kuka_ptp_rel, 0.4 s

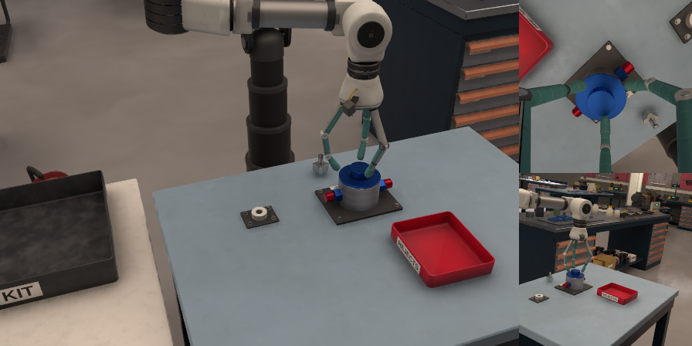R joints 83 25 -92 95 83 -86 -123, 594 -40 106, -1 0 -100, -97 -24 1, 61, tips 0 -37 199, 32 19 199, -32 18 200. Torso joints 444. Camera 1407 -542 730, -78 28 -56, 36 93 -4

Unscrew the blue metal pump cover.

PTP_REL {A1 -1.65, A2 0.07, A3 1.93, A4 -0.16, A5 -1.02, A6 -1.22, A7 38.16}
GRIP(61.5)
